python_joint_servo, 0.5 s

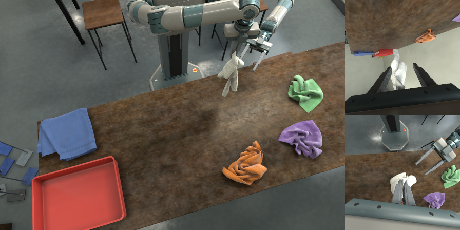R joints 123 -4 -88 60 -60 105 -100, 571 114 413, -1 1 -100, 21 98 0, 5. L joints 35 83 -39 136 -107 14 11, 545 238 237, 65 -73 -21, 74 67 0, 76. Torso joints 716. Base. Camera 1141 -300 1238, -40 7 -91, 27 96 -4
right.servo_j([2.153, -0.066, -1.533, 1.045, -1.045, 1.838, -1.737])
right.gripper.move(0.005)
left.servo_j([0.615, 1.446, -0.677, 2.380, -1.864, 0.247, 0.185])
left.gripper.move(0.076)
torso.move(0.716)
base.move(0.000, 0.000, 0.000)

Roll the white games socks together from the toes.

right.servo_j([2.158, -0.057, -1.537, 1.062, -1.042, 1.836, -1.971])
right.gripper.move(0.004)
left.servo_j([0.618, 1.443, -0.676, 2.380, -1.863, 0.252, 0.186])
left.gripper.move(0.080)
